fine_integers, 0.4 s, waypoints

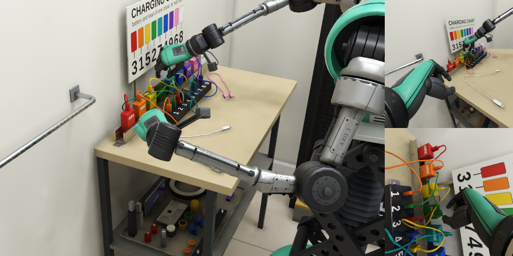R 662 -100 127, 48 -27 -83, 68 72 16, 11, tips 15 28 124, 15 65 126, 6 43 74, -10 40 66, -21 39 59. L 456 304 162, 7 -62 -78, -79 45 -42, 8, tips 15 -31 125, 15 -64 125, 6 -44 74, -10 -40 66, -21 -39 60. Base. Camera 23 1179 744, 33 -80 -50, -92 -40 4
66212,-10019,12721,10019,23519,-873,1057,1479,2833,12426,1538,6452,12557,575,4327,7424,-988,3996,6639,-2141,3944,5921,45589,30397,16250,12486,-24668,9032,783,1475,-3079,12484,1520,-6363,12527,639,-4360,7427,-966,-3990,6617,-2110,-3914,5982,0,0,0

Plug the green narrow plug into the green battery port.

66185,-10050,10397,10024,23524,-869,1071,1463,2824,12425,1508,6488,12560,561,4324,7429,-1071,4004,6605,-2118,3944,5905,45592,30391,16250,12485,-24669,9032,720,1507,-3146,12475,1489,-6291,12555,633,-4366,7443,-979,-4014,6554,-2090,-3916,5991,-1,14,2
